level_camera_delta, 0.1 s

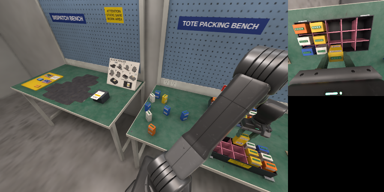R 581 587 345, -1 100 0, -92 -1 39, 45. Base. Camera 727, 0 63 77, 100 0 0

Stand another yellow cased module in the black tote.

R501539501499500499489 B500500500
